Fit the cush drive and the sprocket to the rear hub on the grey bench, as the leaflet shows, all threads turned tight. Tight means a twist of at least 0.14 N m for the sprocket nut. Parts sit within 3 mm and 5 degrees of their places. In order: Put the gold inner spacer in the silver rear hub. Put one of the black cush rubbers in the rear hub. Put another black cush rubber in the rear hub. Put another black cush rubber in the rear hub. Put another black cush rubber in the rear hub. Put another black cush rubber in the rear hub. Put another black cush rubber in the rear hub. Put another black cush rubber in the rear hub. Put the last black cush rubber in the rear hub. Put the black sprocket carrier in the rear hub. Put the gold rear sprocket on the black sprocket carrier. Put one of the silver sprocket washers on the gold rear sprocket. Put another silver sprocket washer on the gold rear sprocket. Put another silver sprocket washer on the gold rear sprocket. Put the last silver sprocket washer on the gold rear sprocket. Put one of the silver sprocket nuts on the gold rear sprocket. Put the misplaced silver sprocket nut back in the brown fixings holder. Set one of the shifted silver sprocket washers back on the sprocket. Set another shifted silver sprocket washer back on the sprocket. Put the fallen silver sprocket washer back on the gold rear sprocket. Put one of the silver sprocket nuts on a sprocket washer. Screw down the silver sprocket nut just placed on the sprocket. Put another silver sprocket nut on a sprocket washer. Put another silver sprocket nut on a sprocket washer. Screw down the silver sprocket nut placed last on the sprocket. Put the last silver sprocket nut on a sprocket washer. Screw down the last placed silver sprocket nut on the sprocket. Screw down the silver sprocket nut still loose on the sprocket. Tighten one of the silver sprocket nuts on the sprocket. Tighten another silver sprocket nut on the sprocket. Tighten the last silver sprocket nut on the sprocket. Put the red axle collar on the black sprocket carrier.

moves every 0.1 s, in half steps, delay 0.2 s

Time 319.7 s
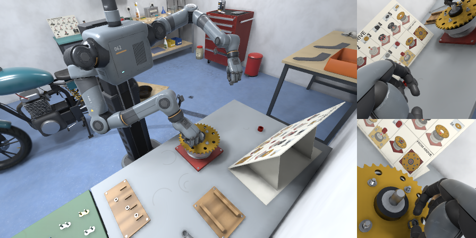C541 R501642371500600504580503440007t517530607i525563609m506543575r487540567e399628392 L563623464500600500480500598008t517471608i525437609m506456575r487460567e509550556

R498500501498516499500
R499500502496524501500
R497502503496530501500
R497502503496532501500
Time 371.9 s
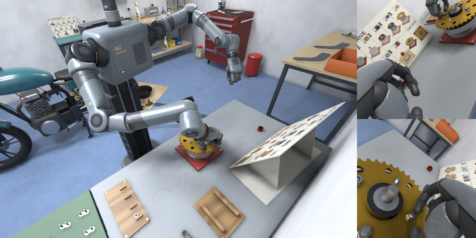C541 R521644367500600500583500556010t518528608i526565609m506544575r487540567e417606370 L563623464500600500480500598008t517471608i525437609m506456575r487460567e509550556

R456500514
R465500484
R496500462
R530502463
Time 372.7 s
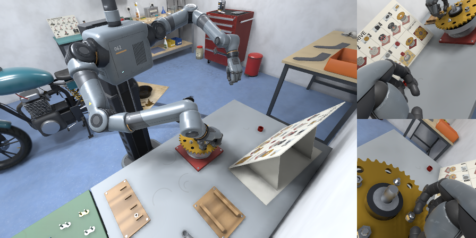C541 R521644367500600500583500556010t518528608i526565609m506544575r487540567e417606370 L563623464500600500480500598008t517471608i525437609m506456575r487460567e509550556

R456500514
R461498485
R497498464
R530502463
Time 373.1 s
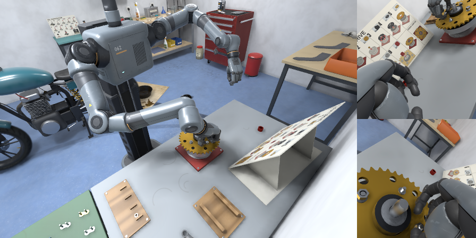C541 R517644371500600500583500556010t517528608i526565609m506544575r487540567e412609370 L563622464500600500480500598008t517471608i525437609m506456575r487460567e509550556

R545500484
R549498497i501504502
R523502517
R482508532
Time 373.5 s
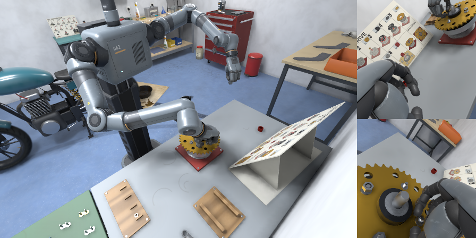C541 R520643369501600499583500556009t518528608i525563608m506544575r487540567e418606371 L562622466500600500480500598008t517471608i525437609m506456575r487460567e509550557

R473498515
R484498496
R498498486
hold
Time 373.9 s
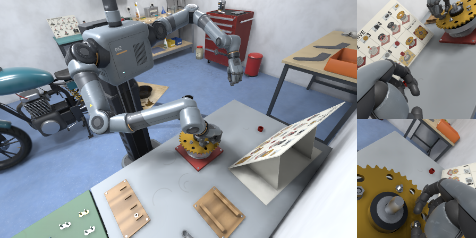C541 R519644371500600500583500556010t517528608i526565609m506544575r487540567e415608371 L563622464500600500480500598008t517471608i525437609m506456575r487460567e509550556

hold
hold
R496498501
hold
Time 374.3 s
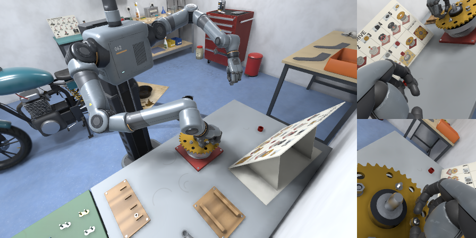C541 R520644370500600500583500556010t518528608i526565609m506544575r487540567e415608371 L563623464499600500480500598008t517471608i525437609m506456575r487460567e509550556

R498500501
R498500499
R498500499
hold
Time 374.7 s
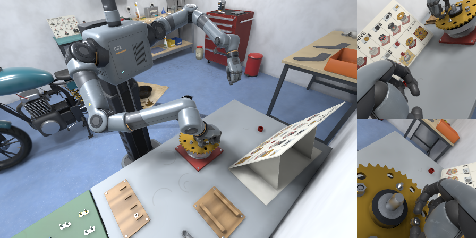C541 R519644370500600500583500556010t518528608i526565609m506544575r487540567e415608371 L563622464500600500480500598008t517471608i525437609m506456575r487460567e509550556

hold
hold
R500476500t500501500i500499500
R497452497
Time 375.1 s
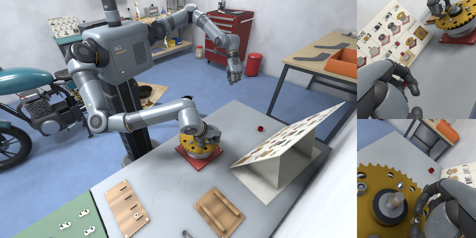C541 R519644370500600500583500556010t518528608i526565609m506544575r487540567e415608371 L563622464500600500480500598008t517471608i525437609m506456575r487460567e509550556

R479438483
R457440464i500499500
R438468444
R426500433
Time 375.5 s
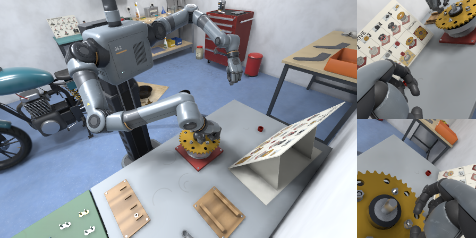C541 R517636368500600500583500556009t518529608i526564609m506544575r487540567e414606368 L563623464499600500480500598008t517471608i525437609m506456575r487460567e509550556

R423518429
R423524429
R424526431
R424528431
